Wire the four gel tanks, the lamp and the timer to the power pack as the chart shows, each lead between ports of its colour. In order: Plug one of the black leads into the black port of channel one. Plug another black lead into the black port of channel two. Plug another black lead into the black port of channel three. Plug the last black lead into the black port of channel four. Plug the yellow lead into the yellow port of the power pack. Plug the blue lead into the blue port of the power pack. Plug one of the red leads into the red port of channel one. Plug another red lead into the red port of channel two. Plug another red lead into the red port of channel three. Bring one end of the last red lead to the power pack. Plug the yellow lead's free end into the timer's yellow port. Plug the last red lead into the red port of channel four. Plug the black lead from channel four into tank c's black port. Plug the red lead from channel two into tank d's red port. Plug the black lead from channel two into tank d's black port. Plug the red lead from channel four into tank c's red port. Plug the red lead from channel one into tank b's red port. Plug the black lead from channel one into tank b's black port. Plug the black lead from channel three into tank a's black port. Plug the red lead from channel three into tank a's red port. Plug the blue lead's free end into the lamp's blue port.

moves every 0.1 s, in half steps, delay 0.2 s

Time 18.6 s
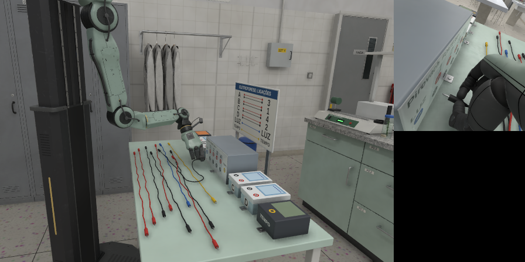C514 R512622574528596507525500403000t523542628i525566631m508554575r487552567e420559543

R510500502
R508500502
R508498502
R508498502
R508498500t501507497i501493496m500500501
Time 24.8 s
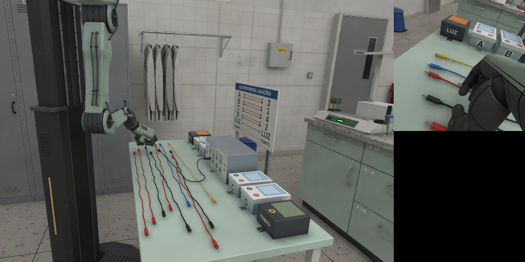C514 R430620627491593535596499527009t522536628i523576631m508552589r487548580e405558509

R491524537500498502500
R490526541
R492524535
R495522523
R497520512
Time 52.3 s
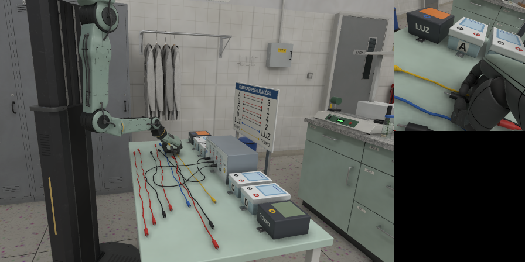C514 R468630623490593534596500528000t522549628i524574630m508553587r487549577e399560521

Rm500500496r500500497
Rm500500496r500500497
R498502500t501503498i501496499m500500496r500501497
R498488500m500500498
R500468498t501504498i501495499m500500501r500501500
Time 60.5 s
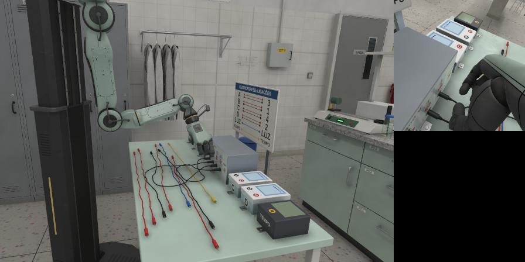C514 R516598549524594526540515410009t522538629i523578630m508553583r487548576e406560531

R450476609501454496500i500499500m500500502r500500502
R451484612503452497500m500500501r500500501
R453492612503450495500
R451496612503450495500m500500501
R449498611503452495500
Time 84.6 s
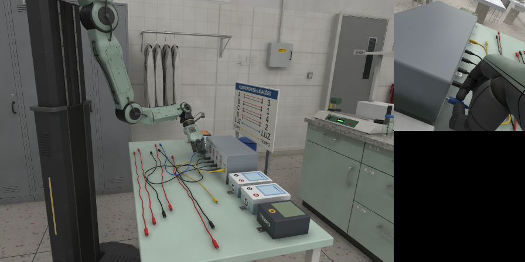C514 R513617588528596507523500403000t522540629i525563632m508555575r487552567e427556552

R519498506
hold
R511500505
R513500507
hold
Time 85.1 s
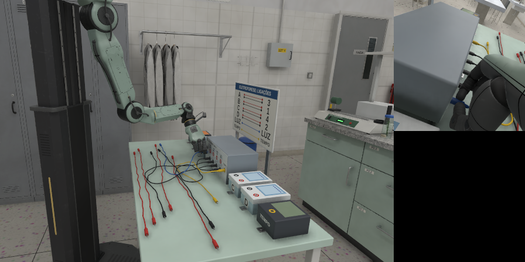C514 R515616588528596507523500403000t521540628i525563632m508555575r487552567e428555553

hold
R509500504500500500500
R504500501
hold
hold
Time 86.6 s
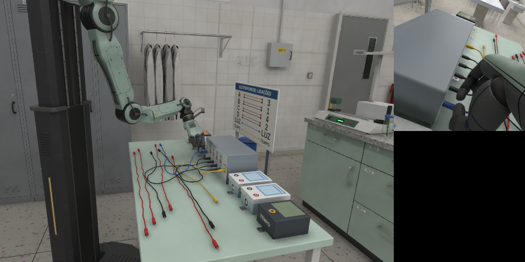C514 R511606586528596506521500402006t521536628i524567632m508555575r487552567e423557549

R506460388497528495500t501501500m499500507r500499507
R511472381497530497500t500503500m499501505r500500505
R514482380495530497500t500503500m500500504
R516490378495532497500t500503500
R516494378495534497500m500500501
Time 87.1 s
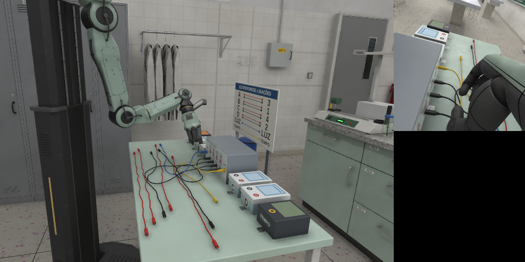C514 R511594558532595498498498400011t522534629i523577631m508553588r487548579e420559541

R516498378494536499500
R516500378496536499500
R516498378496536499500
R514498378496536499500
R512500378496536501500
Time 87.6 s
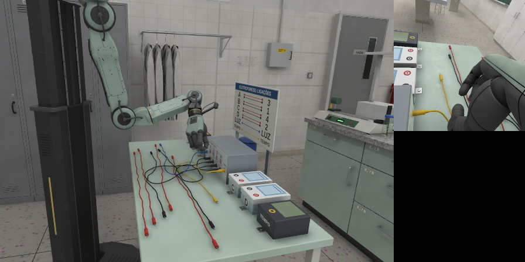C514 R515592524531594486466497406009t522536629i523577631m508552589r487548579e425558536

R511500375496536501500
R510500377496536499500
R508500377497534497500
R508502377497532497500
R507504374498532500500
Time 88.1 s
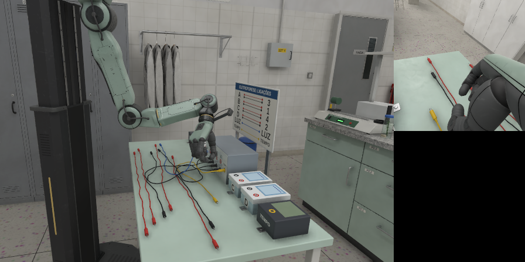C514 R518593490524594475437495422009t522536629i523577631m508552589r487548579e437555530

R502506375498532500500
R500512377499530498500
R498518378499528496500
R493526388501526496500
R492534402501522496500
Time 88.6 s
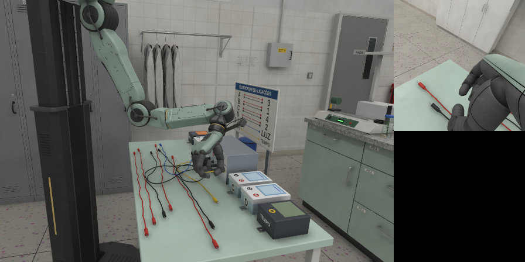C514 R519595455517594469417496444009t522536629i523577631m508552589r487548579e451548516

R490536422501518496500
R491532442501512496500
R495520470
R496506491499502498500
hold
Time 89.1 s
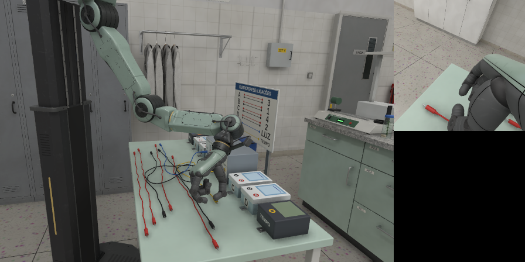C514 R517604433515594468409500458009t522536629i523577631m508552589r487548579e458542505

hold
R500502500
R500510500e502508499
R500526500e502524499
R500540500e502536499
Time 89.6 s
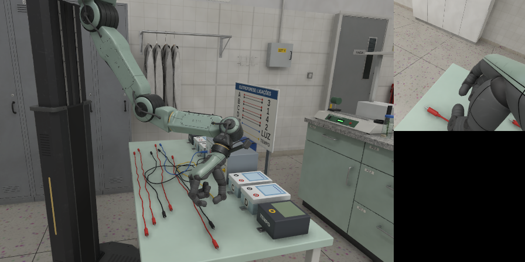C514 R517604433515593467409500459009t522536629i523577631m508552589r487548579e458543505

R500548500e502538499
R500544500e502536499
R500536500e500536500
R500532500e500538500
R500528500e500540500
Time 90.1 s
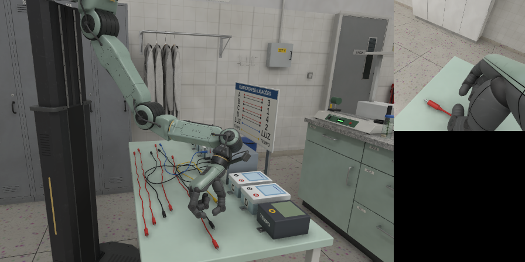C514 R517616433515593467409500459009t522536629i523577631m508552589r487548579e458553505

R500516500e500530500
hold
hold
hold
hold
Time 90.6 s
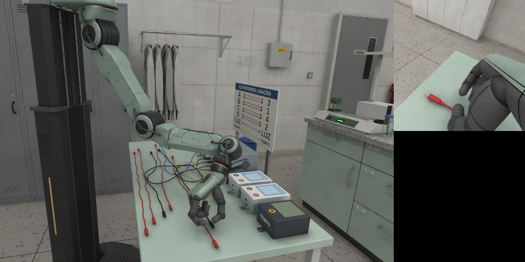C514 R517620433515593467409500459009t522536629i523577631m508552589r487548579e458559505

R507510487
R512518474
R514524464500502502500
R515528462
R511526470
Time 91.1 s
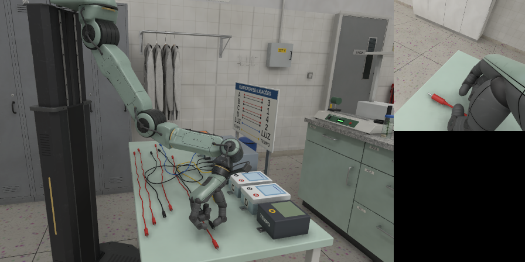C514 R518623430515593467409500459009t522536629i523577631m508552589r487548579e460557503

R505522479
R503518488500500498500
R501516494
R500510498
hold
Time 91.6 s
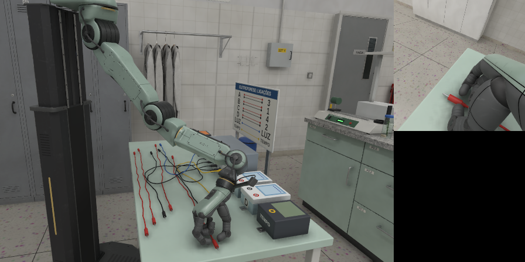C514 R521630422514593467408500460009t522536629i523577631m508552589r487548579e469547496

hold
Rt500502500i500496500
Rt500503500i501495500
Ri501495500
Rt500503500i501495500
Ri500495500
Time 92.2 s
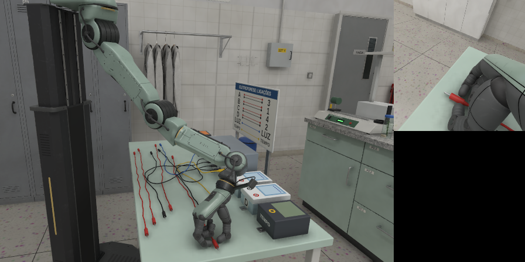C514 R521631422515593467408500460005t522539628i524573631m508552589r487548579e469546496

Ri500495500
Rt500499501i499500500
Rt500500499i500499499
Rt500502499i501497498m500500496r500500497
Rr500500496
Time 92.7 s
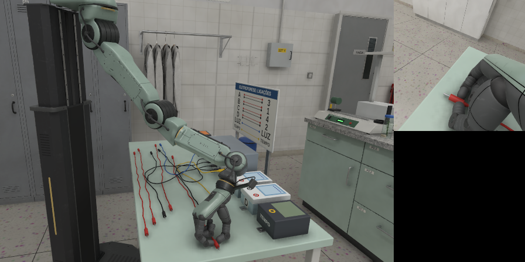C514 R521630422515593467408500460001t523540628i524568631m508552589r487548579e469546496

Rt500503500m500500496
Ri500497499m500500496r500500497
Rm500500496r500500497
Rt500503499m500500496r500500497
Rm500500496r500501497
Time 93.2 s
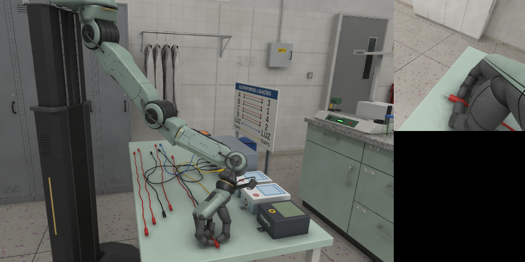C514 R521631422515593467408500460000t523541628i525567630m508552583r487548575e470546496

R500492500t500507497i501493497m500501498
R500476500t501512495i502488494r500501498
R503454503i502490494m500501498r500501498
R507438514500498502500t502509497i502492496m500501497r500501498
R512428529500494502500t502510496i502491495r500501498
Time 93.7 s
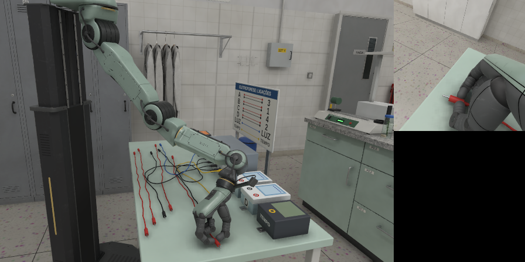C514 R521628422515593467408500460000t522542628i525566630m508553579r487550571e468548496

R514426544501492502500t502512495i502489494r500501498
R515430559501488502500t502514493i502487492
R516436572502484500500t502515492i503486491
R512444581504482501500t502516492i503485491
R506456588504478501500
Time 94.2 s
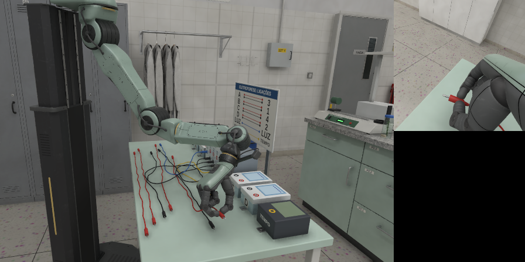C514 R524609432516594469411499454000t522543628i525566631m508554576r487551568e463555504

R502470595504476499500
R500482598505474497500
R498490598507474497500
R495496600507472497500
R495498600507472497500
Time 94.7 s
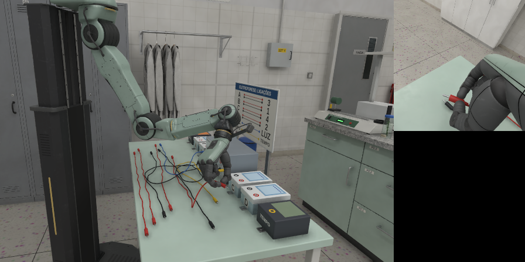C514 R526598460524595478425503434000t522543628i525566631m508554576r487551567e451566519

R491502599509472498500
R491502599509470496500
R489504598507470496500
R487504600509470496500
R487504600509470498500
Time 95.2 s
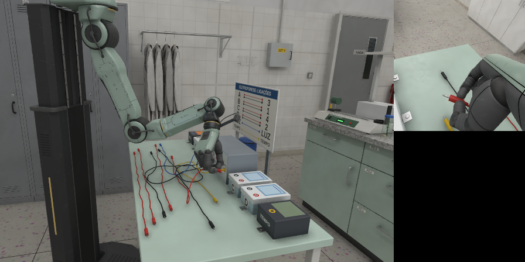C514 R524597488531595491446510416000t522543628i525566631m508554576r487551567e438572529

R485504599509472498500
R484504597511472498500
R482502596511470498500
R482502596511470498500
R479504598511472498500
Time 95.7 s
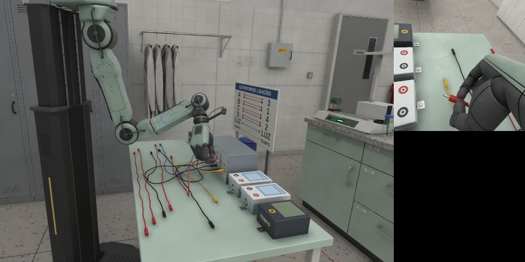C514 R520598516534594507471518406000t522543628i525566631m508554576r487551567e426575534

R477504597510472500500
R475506597510470500500
R474510595510472500500
R474514595510472500500
R474520595510472502500
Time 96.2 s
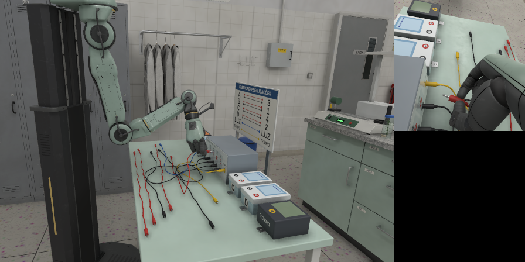C514 R513599544530592523497525403000t522543628i525566631m508554576r487551567e418576535

R477528589510474502500
R483532582510476502500
R492534568508480502500
R511534548506486501500
R518524529
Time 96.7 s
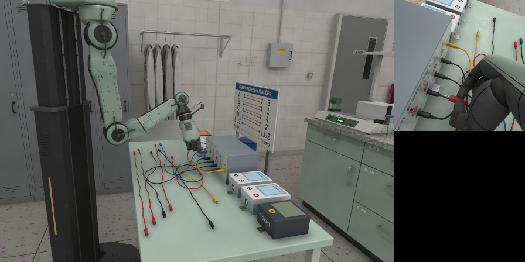C514 R507606568522591536520532407000t522543628i525566631m508554576r487551567e414576536

R511510513
Rt503514493i503486492m500500499
R500500500502500500500t502510496i502490495r500501499
Rt502507497i501493497
hold
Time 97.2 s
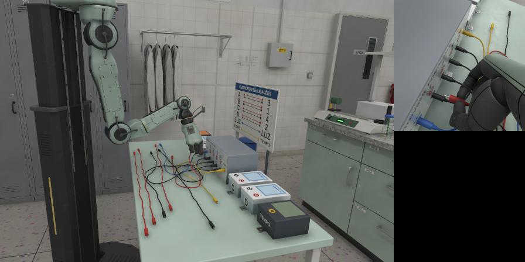C514 R509610574520590539523534409000t522543628i525566631m508554576r487551567e416576537

R506504501
R516508504
R521508505500500498500
R521504507
R515500506
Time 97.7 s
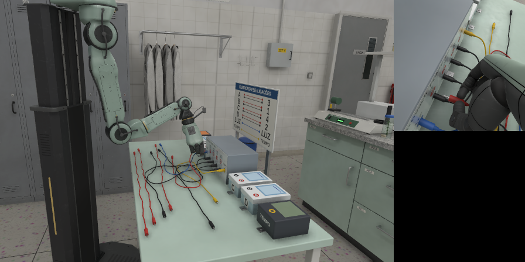C514 R511611574520590539523535409000t522543628i525566631m508554575r487552567e418576538

R510498502
R508500502
R508500502
R508500502
R508500502
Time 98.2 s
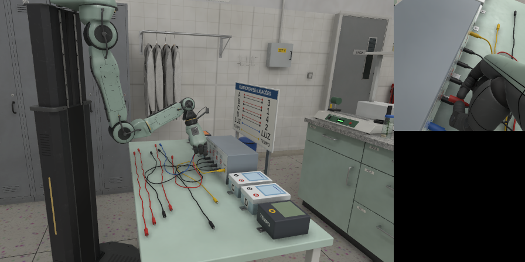C514 R515611576520590539524535409000t522543628i525566631m508554575r487552567e420576539

R508500502t502508496i502492495r500500501
Rt502510495i502490494
Rt503512494i502489493
Rt503513494i502487493
Rt503515493i503486492
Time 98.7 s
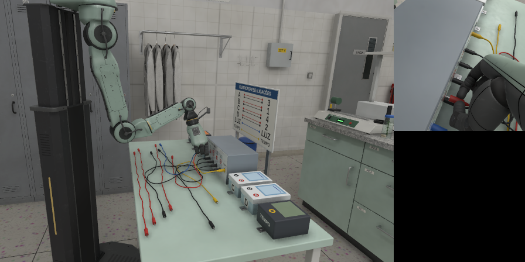C514 R516611576521590539524534409000t522543628i525566631m508554575r487552567e421575540

R505500503t504516492i504484491
R511500505
R515498506
R515500508i503485490
R517500508
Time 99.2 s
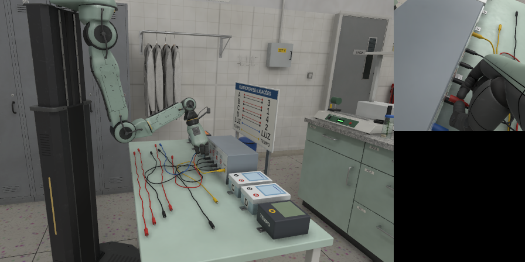C514 R517611576520590539524534409000t522543628i525566631m508554575r487552567e422575540

R521498509
R522498509
R521498509t503515492i502484490
R515498508
hold
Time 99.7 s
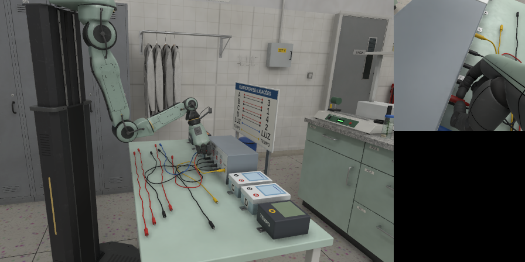C514 R518612577520590539523534409000t521543628i526566631m508554575r487552567e424575541

R515500508
hold
R513500505
R507500504
R503500503
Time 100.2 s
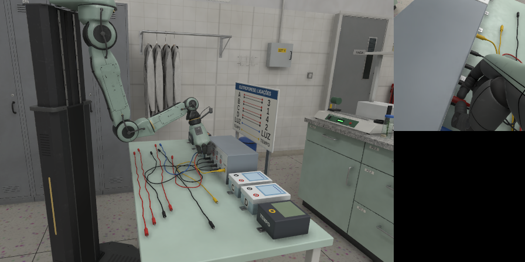C514 R519611577521590539523534409000t520543628i525566631m508554575r487552567e424575541

hold
hold
R503500503t503512494i503487492
R502502500t501505498i501495497
Rt500499500i500500501
R502498500i500501500
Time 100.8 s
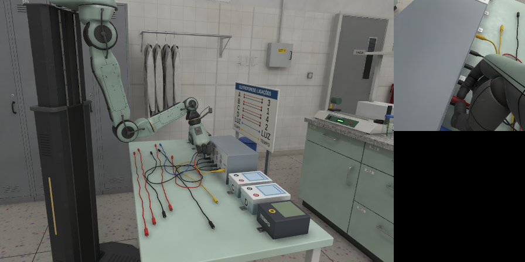C514 R519611577521590539524534409000t520543628i525566631m508554575r487552567e424575541

R497484495t500499500i500501500
R491466488500498500500t500499500
R473448485498494500500t500497500i500502500
R456438494499488498500t501494500i499508499m500499506r500498505
R437444524498474491500t502494500i499509499m500499507r500499506
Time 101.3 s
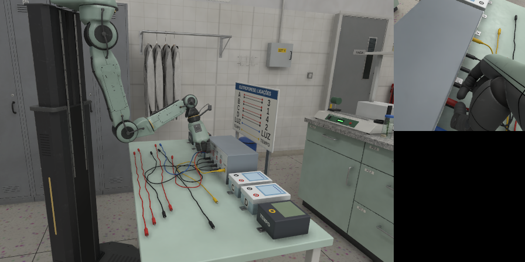C514 R516604575520590539526534410001t520541628i525568631m508554575r487552568e422575540

R425458558496460489500t501497500i499506499m500500507r500499506
R419474576494454488500t501500501m500500507r500499506
R420484580497450487500m500500506r500498505
R424490581499448487500m500499505r500498504
R424494581499448487500m500500502
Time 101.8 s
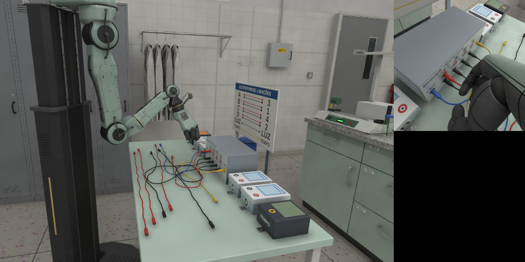C514 R496593590515589542559526424009t522536629i523576630m508553586r487549577e410577535

R424498581497448487500m500500502
R422500580497448487500r500500501
R422504580499448487500
R422508578498448489500
R418518577498448489500
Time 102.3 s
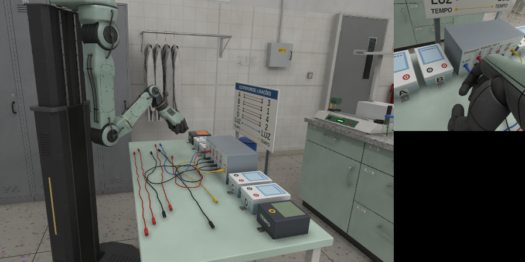C514 R474593612506590544591513460009t522536629i523577630m508553590r487548580e404577528

R419532576498450489500
R424554571496452491500
R430570562496456493500
R439580549496464493500
R450580538497472495500
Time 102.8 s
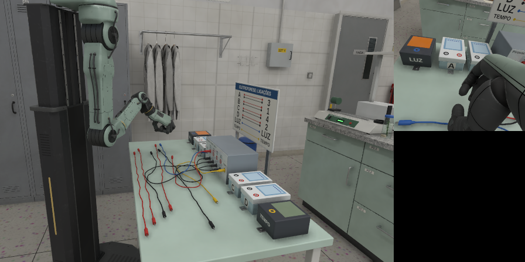C514 R453604631496592539600503504009t522536629i523577630m508553590r487548580e404577524

R461570528499478498500
R470554522498482500500
R483530512498490500500
R493510503500496500500
hold
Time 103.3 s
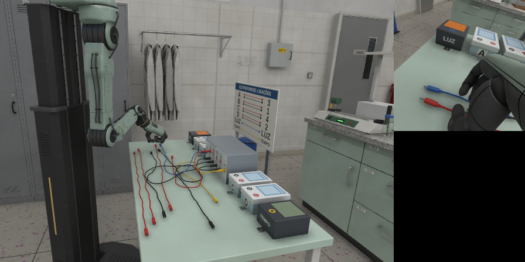C514 R443620639492593535597500522009t522536629i523577630m508553590r487548580e404577523

hold
R500510510500510502500
R497520522497520503500
R493524529497524503500
R493524531498528501500
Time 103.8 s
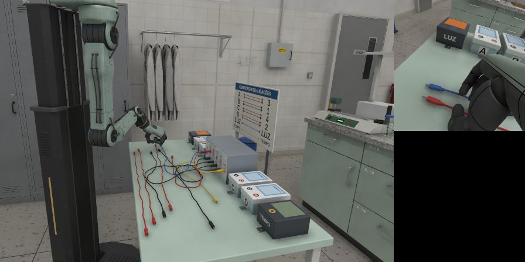C514 R442622641493593535599501516009t522536629i523577630m508553590r487548580e405577527

R491518531500530498500
R491512529501528496500
R493512521500520498500
R494514515500512498500
R496516509
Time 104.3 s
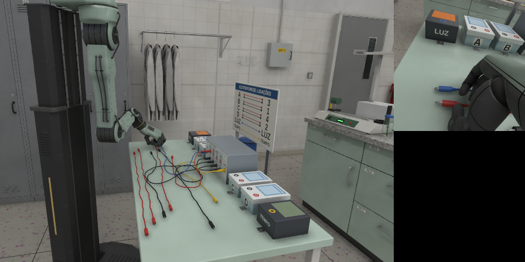C514 R441627649503593536600500490009t522536629i523577630m508553590r487548580e406576541

R499516506
R500510502
hold
hold
Ri500499500
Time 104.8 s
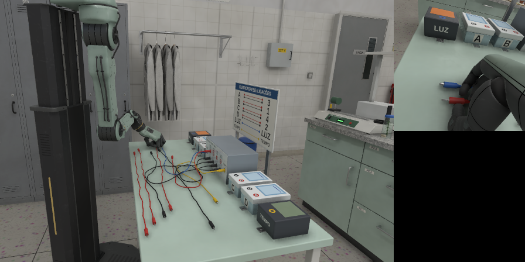C514 R440630650505593536599500488009t522537629i523577630m508553590r487548580e406576543

Rt500503500i500496500
Rt500504500i500495500
Ri501495500
Ri501495500
Ri501495500
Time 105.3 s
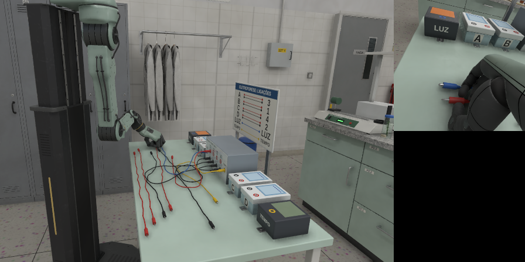C514 R440630650504593536599500488003t522540629i524572631m508553590r487548580e406576543

Rt500502500i501495500
Rt500499500i500499500
Rt500502499i500497499m500500499r500500499
Rt500504499i500496498m500499496r500500496
Rt500504499
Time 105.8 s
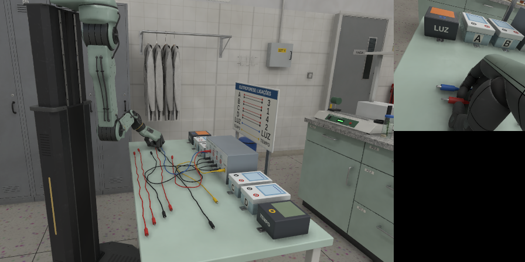C514 R440630650504593536599500488001t523541628i525568631m508553590r487548580e406576543

Rm500500496r500500496
Rt500504498i501496498m500500496r500500497
Rm500500496r500500497
Rt500503499i501497499m500500496r500501497
Rt500502499i500498499
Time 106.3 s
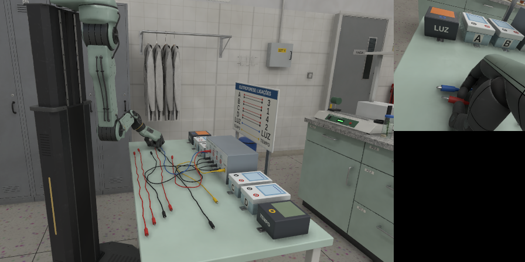C514 R440630650504593536599500488000t523542628i525567630m508552583r487548573e406576543

Rm500501499r500501499
hold
Rm500500501r500500501
hold
R500496500t500504499i501496499m500500501
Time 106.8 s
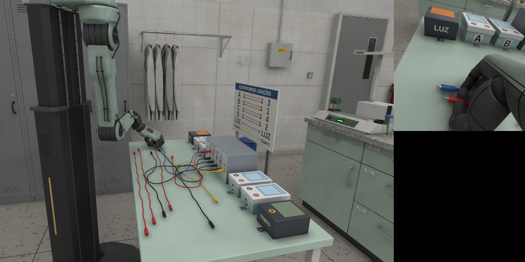C514 R440630650504593536599500489000t523541628i525567630m508553581r487550572e406576543

R500482500t500506498i501494498m500501499r500501499
R502462499502502500500t500508497i501493497m500501497r500501497
R508444492502506500500i501493496
R519432482502508500500t501509496i502492496m500500497r500501497
R532424470502512500500t501510495i502491495
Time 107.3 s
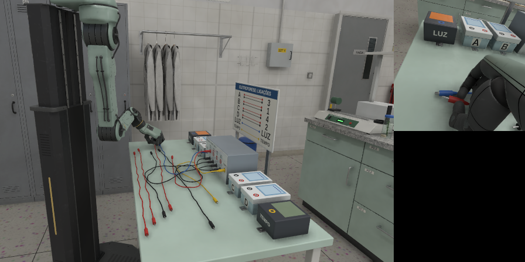C514 R441623649505593536599500487000t522542629i525566631m508553579r487550570e406576543

R540424460504518501500t501512494i502489494m500501498
R544428453504520501500t501513493i502488493
R548434445503522503500t501515492i502487492r500500499
R553446439503526503500t502516492i503485491
R557460431501528502500
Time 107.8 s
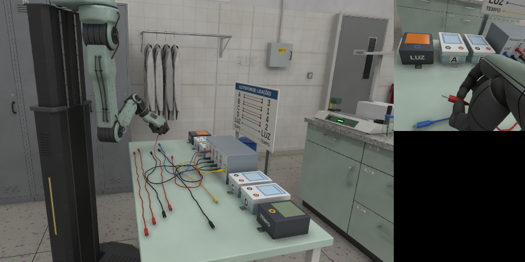C514 R452602638509592539596503471000t523543629i528566631m508554576r487551568e406577539

R560472428499528504500t503516491
R561482424501528504500
R559490421501530504500
R560494419499530504500
R560498419499530504500
